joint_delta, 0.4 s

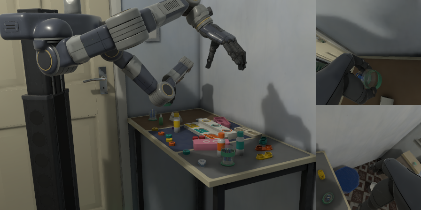R joints 16 107 -77 76 -114 94 -103, 586 -40 368, 5 7 -100, 95 -30 2, 96, tips 15 -12 123, 21 106 124, 4 106 125, -13 107 122, -28 104 102. L joints 25 48 50 76 105 106 -99, 232 596 97, -1 -1 -100, 98 -19 -1, 42, tips 15 -24 124, 23 -82 128, 5 -80 126, -10 -43 56, -22 -42 50. Torso joints 572. Base. Camera 662 -1127 495, -26 94 -23, 96 26 -4

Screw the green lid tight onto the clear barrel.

R500501501499501501499500 L472541634540398514558485t501465486i499507500m501532488r500501500l500500500 T499 B500500500
